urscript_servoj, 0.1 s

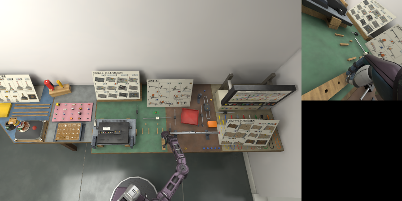R joints 70 27 -97 59 99 -32 -26, 605 -81 790, -1 0 -100, 65 76 -1, 2, tips 13 32 105, 20 46 106, 6 47 106, -9 34 52, -18 33 47. Torso joints 666. Base. Camera 141 -98 2472, 41 13 -90, 33 -95 1
servoj([1.2205, 0.4661, -1.6965, 1.0304, 1.7261, -0.5658, -0.4544])
rq_move(249)
set_thumb([0.013, 0.032, 0.105])
set_index([0.020, 0.046, 0.106])
set_middle([0.006, 0.047, 0.106])
set_ring([-0.009, 0.034, 0.052])
set_little([-0.018, 0.033, 0.047])
set_torso([0.666])
set_base([0.000, 0.000, 0.0000])

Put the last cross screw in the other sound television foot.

servoj([1.2826, 0.5019, -1.7118, 1.1183, 1.6873, -0.5946, -0.3636])
rq_move(255)
set_thumb([0.013, 0.036, 0.103])
set_index([0.020, 0.044, 0.104])
set_middle([0.005, 0.045, 0.105])
set_little([-0.018, 0.033, 0.048])
